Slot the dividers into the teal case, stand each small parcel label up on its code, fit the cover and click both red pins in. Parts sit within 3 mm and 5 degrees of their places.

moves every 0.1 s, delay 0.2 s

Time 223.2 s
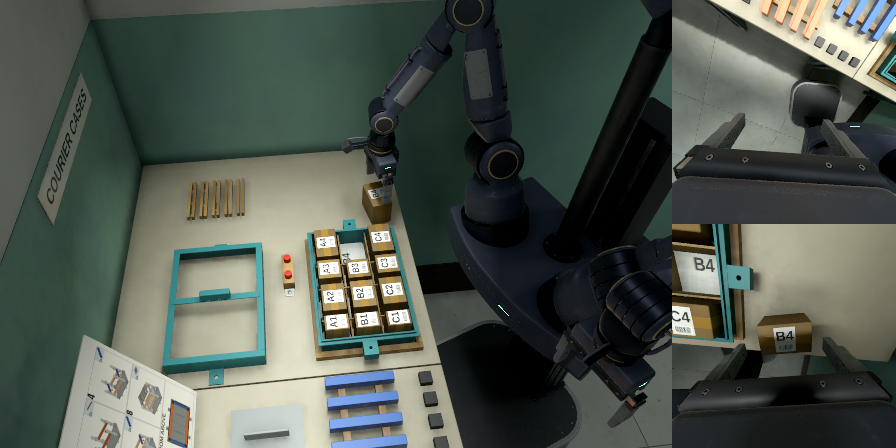C547 R524758520500600500471500596110e564632521 L595707352500600500455500589110e665635386

R500499500
hold
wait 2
R501510501
R500520501
R500524501
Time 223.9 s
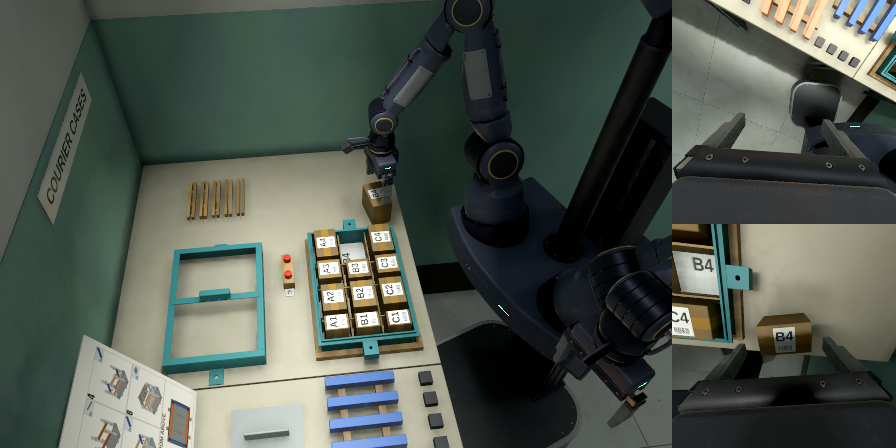C547 R524758520500600500471500596110e562632521 L596707352500600500455500589110e665635386

R500520500
R501512500
hold
hold
R501499500500500500475
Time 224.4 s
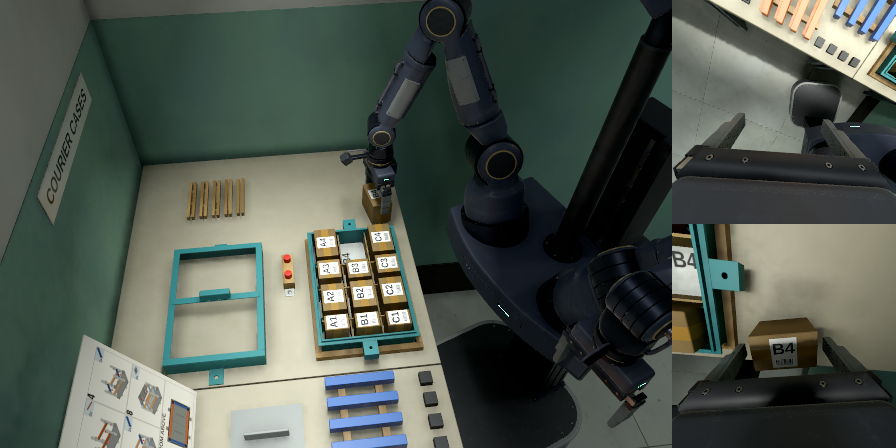C547 R524768520500600500471500596110e552636520 L595707352500600500455500589110e665635386

hold
hold
hold
hold
hold
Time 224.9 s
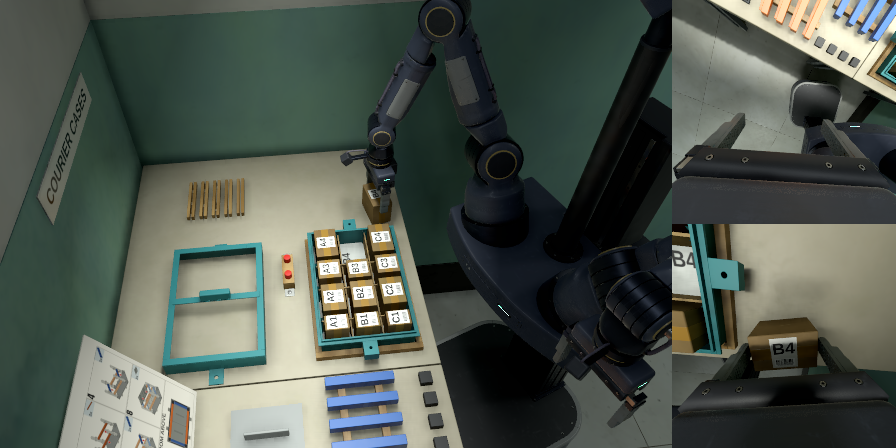C547 R524768520500600500471500596088e552636520 L595707352500600500455500589110e665635386

hold
R501499500500500500496
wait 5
R500491500
R500480500
R500463499
R499449496
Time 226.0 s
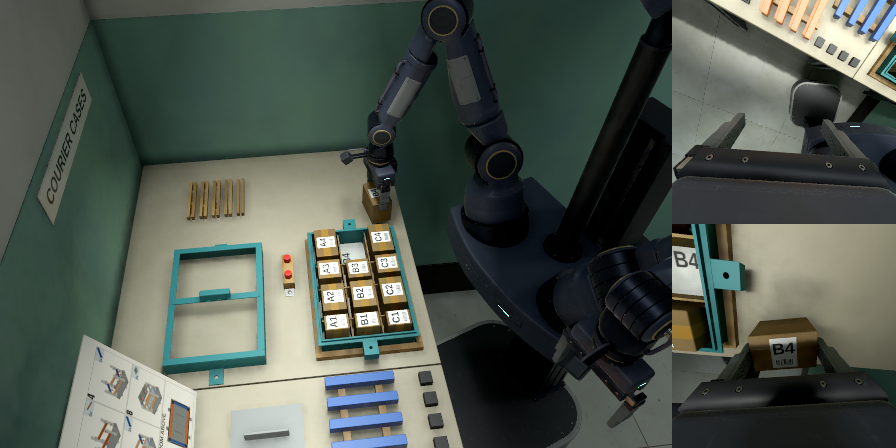C547 R524764520500600500471500596087e557634520 L595707352500600500455500589110e665635386

R494446484500501500500
R488452469500503500500
R482468454500505500500
R478484444500508500500
R476496439500510500500
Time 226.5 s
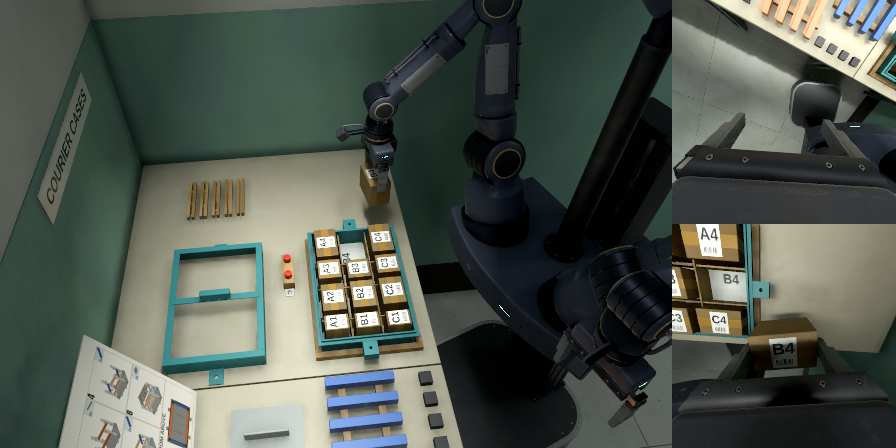C547 R519740508500600500475500597087e576630524 L596707352500600500455500589110e665635386

R477503439499510500500
R481516450499507500500
R486527464
R492529480499501501500
R497522492499501501500
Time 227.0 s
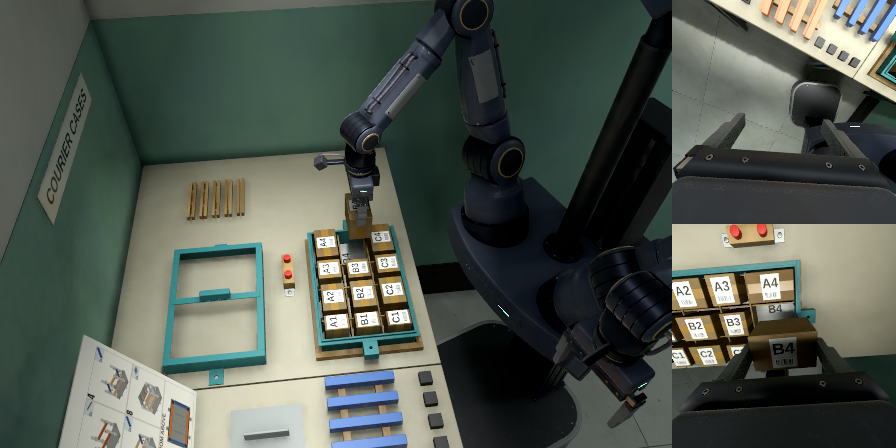C547 R509745481501600501488499599087e556633512 L595707352500600500455500589110e665635386

R501512500
hold
hold
hold
hold
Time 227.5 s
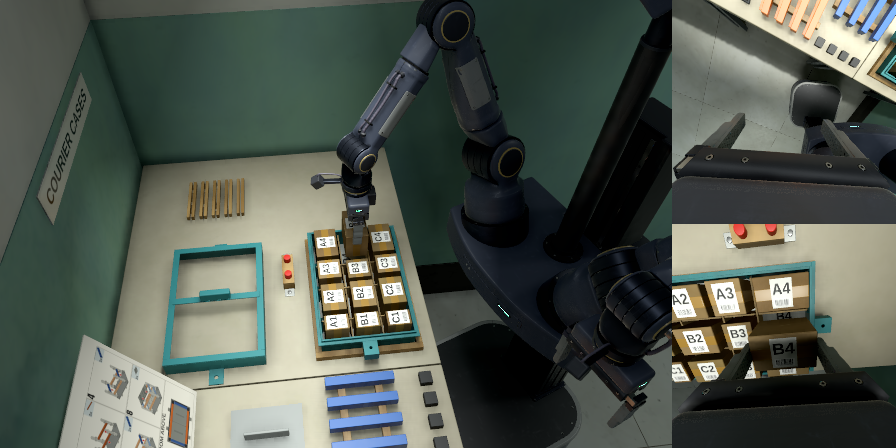C547 R508751479500600500489500599087e551634509 L595707352500600500455500589110e665635386

R500509501
R500520502
R501529502
R501530501
R501524501
R501516500500500500510
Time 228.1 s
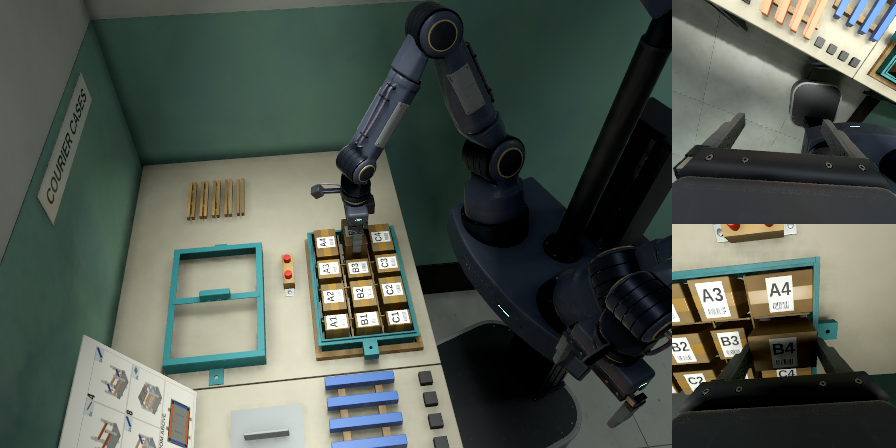C547 R508763479500600500489500599087e542638504 L595707352500600500455500589110e665635386

R501506500500500500505
R501501501
hold
hold
hold
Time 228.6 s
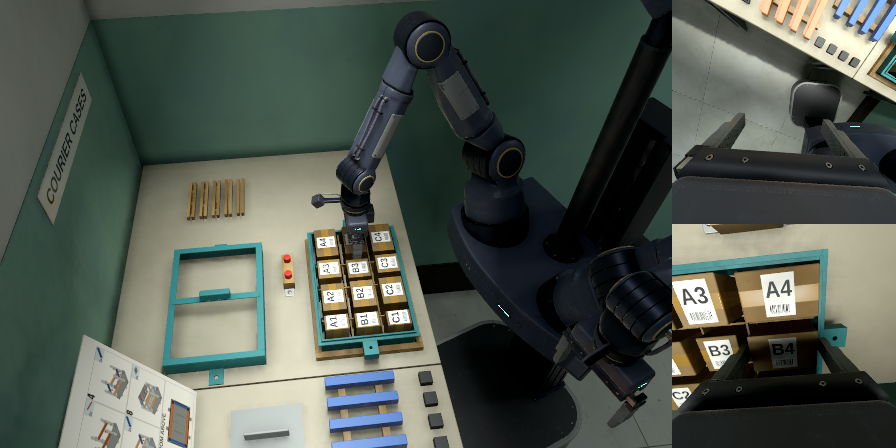C547 R508767479500600500489500599093e539640502 L595707352500600500455500589110e665635386

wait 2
R500490500
R499480500
R494472497500500501500
R484469492500500502500
R466478484500500502500
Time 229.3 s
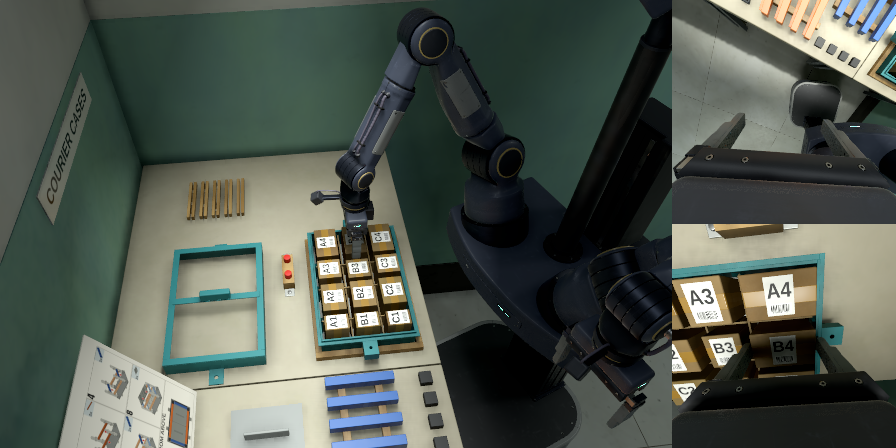C547 R507762479500600500489500599092e544637505 L595707352500600500455500589110e665635386

R450490477500500503460
R440498472500500504460
R438499471499500505460
R437499471499500506500
R436499471499500506464
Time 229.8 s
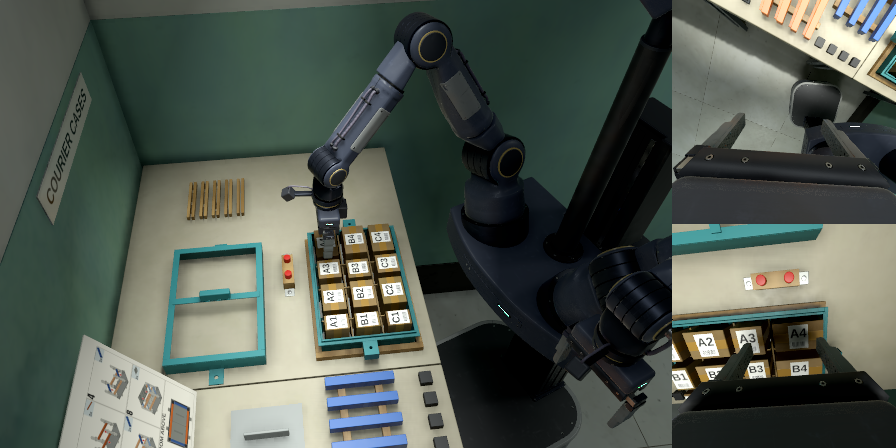C547 R484754468495600500489499599083e535644497 L595707352500600500455500589110e665635386

R437499472499500506500
R436499472499500506500
R437499472499500506500
R440499473499500505500
R449501477499500504500
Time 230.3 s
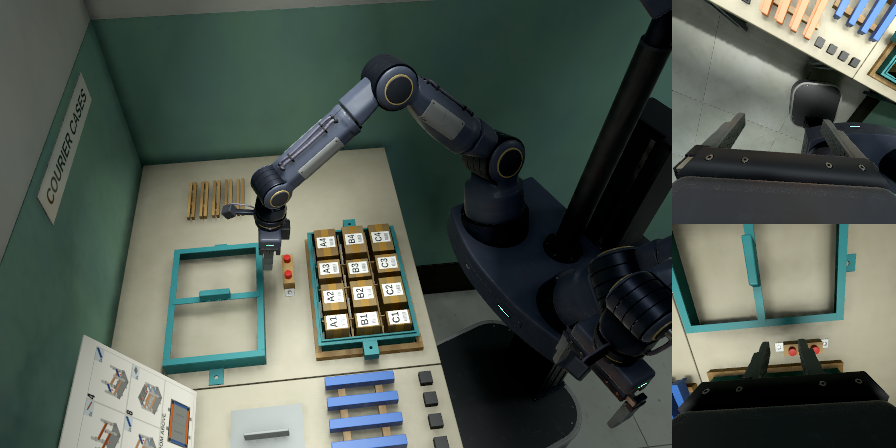C547 R453754454486599499489500599040e522657487 L595707352500600500455500589110e665635386

R458503482500500504500
R468506487
R481511492
R491514497
R497508499
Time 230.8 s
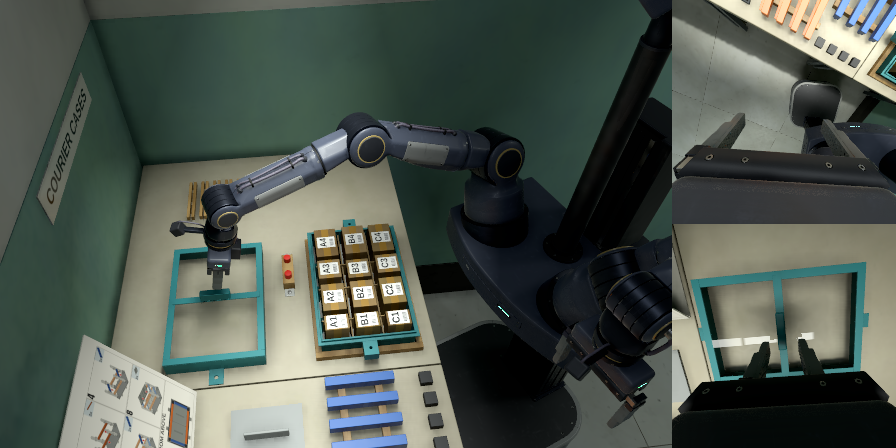C547 R427756442480598498489500599040e509687473 L595707352500600500455500589110e665635386

R499502500
hold
hold
R502505501499500501500
R502512501
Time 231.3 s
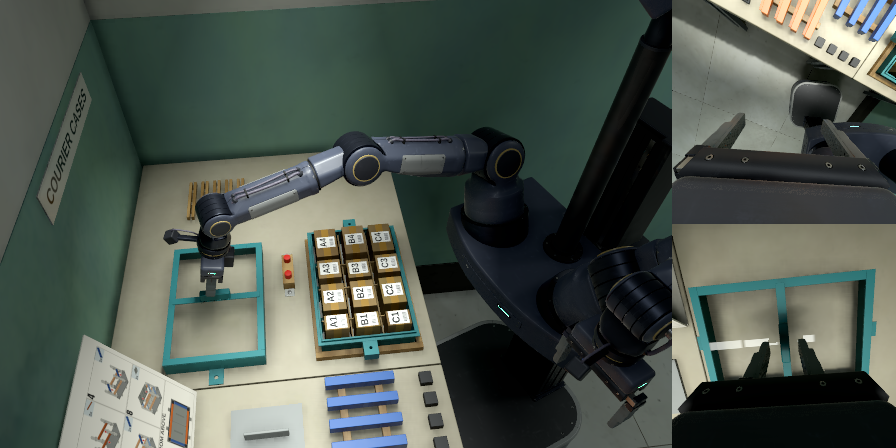C547 R425759441480598498489500599040e509690472 L596707352500600500455500589110e665635386

R502519501
R501522501
R501520501
R501513501
R501506501
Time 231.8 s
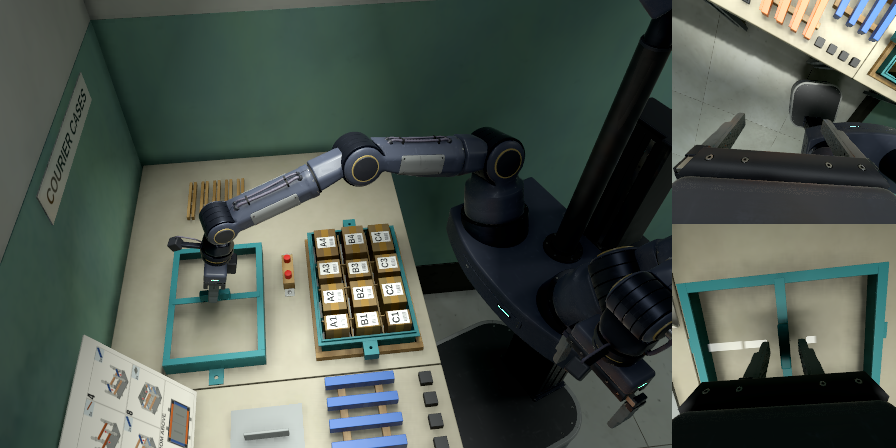C547 R425767441479598497489500599040e508693473 L595707352500600500455500589110e665635386

hold
hold
R501499500500500500460
hold
hold
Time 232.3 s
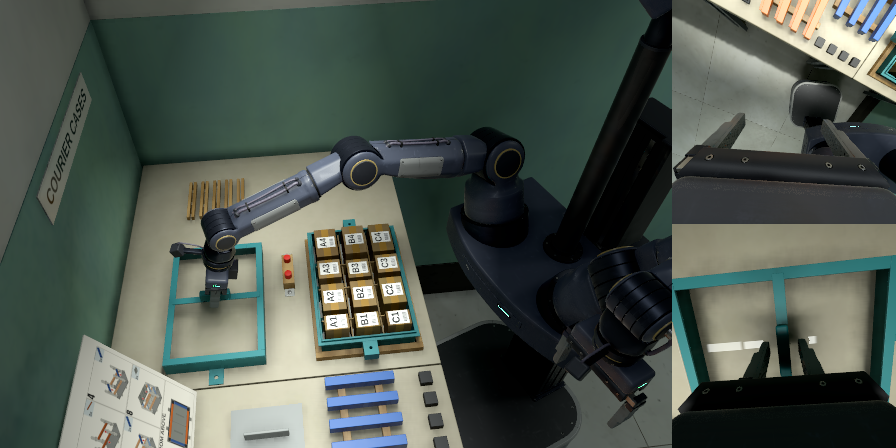C547 R425770441479598497489500599040e508694472 L595707352500600500455500589110e665635386

hold
hold
hold
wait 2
R501491501
R503480501
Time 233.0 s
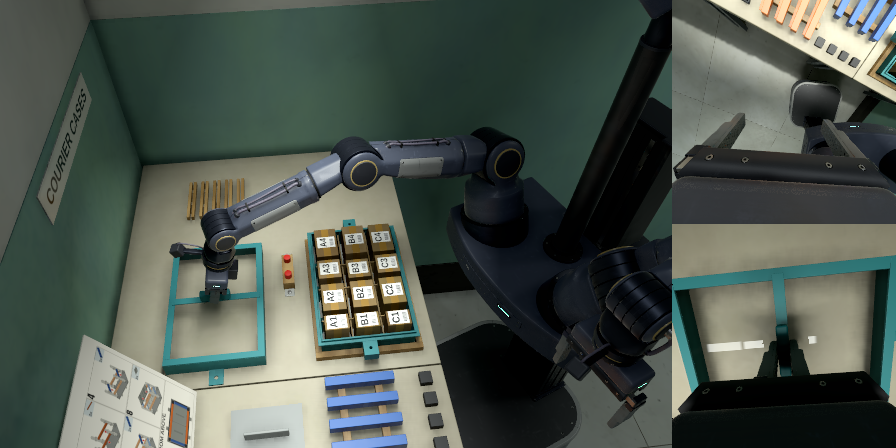C547 R425770441479598498489500599016e508694472 L595707352500600500455500589110e665635386

R508462502
R516450503
R529452504
R541464506
R553476507
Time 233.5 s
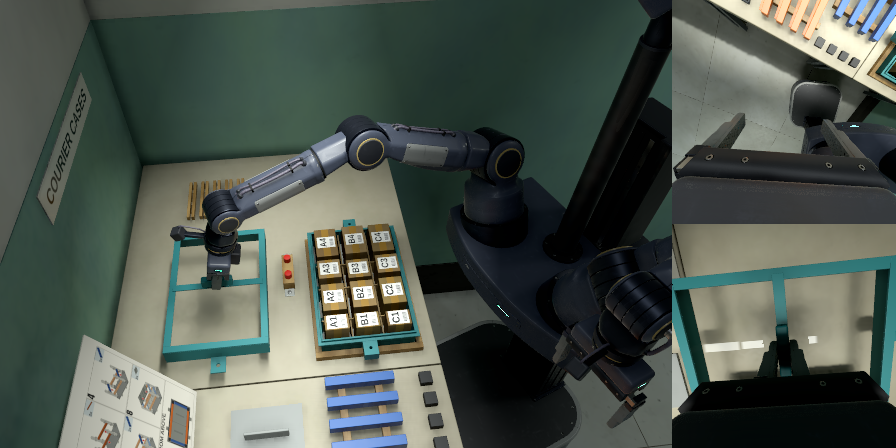C547 R432753442479598497489500599016e513675476 L595707352500600500455500589110e665635386

R560485508
R565491509e534455519
R566492510
R566492509
R568492510
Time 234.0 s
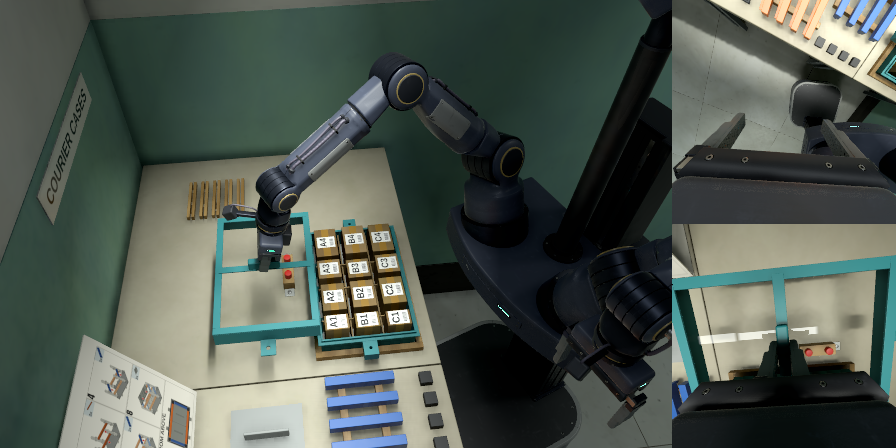C547 R462745446478598497489501599016e531647486 L595707352500600500455500589110e665635386

R568492510
R567493510
R563494509
R559496508501499499500
R543504506
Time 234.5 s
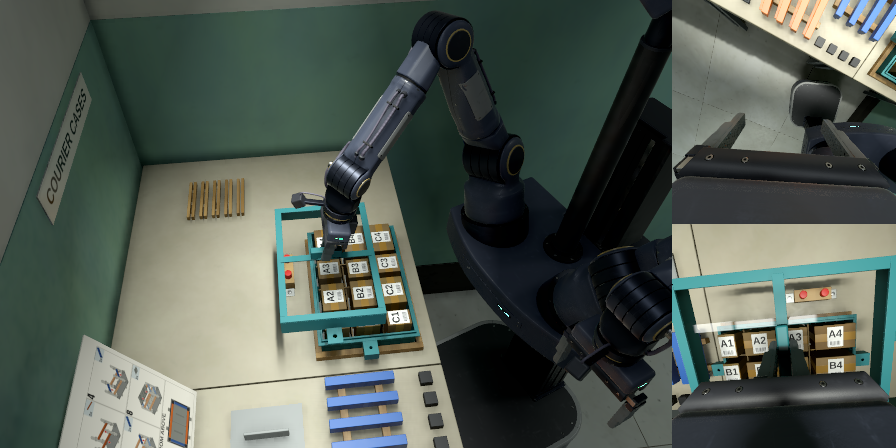C547 R497742451479598497489501599016e551633495 L596707352500600500455500589110e665635386

R525516504
R510522502
R503521501
R501517501
R501514501
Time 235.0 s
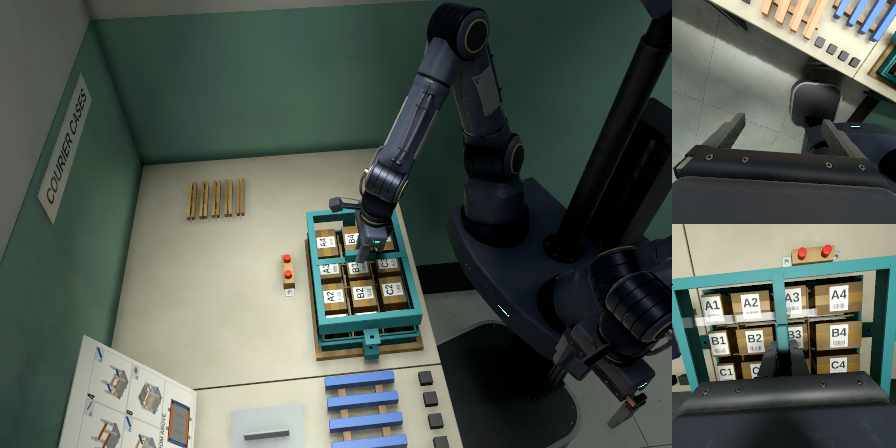C547 R510750453479598498488500599016e553632493 L595707352500600500455500589110e665635386

R501510501
hold
hold
hold
hold
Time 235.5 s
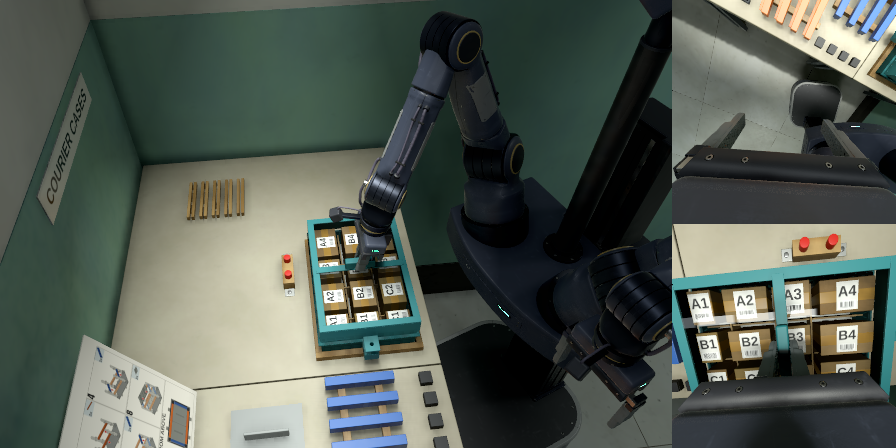C547 R510755453479598498488500599016e551634490 L595707352500600500455500589110e665635386

R501499501
R501501501
R501503501
R501503501
R501503501
R501503501
R501502501
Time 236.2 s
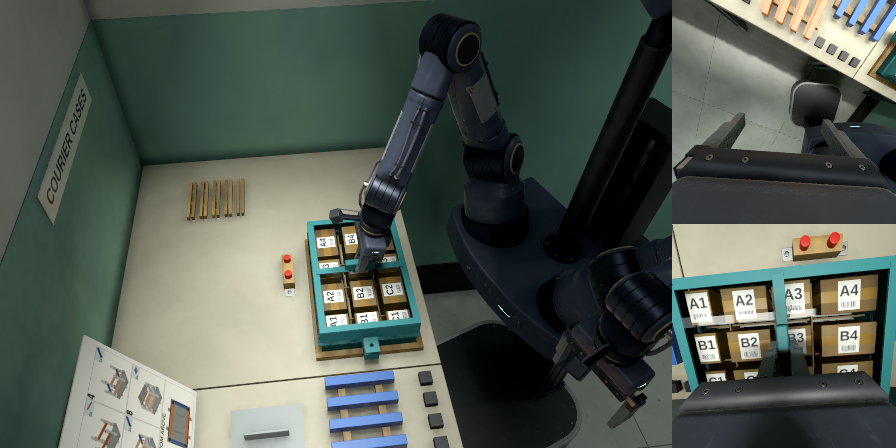C547 R510756453479598498489500599016e550634488 L595707352500600500455500589110e665635386

hold
R501500501500501500500
hold
hold
R501498501500500500500
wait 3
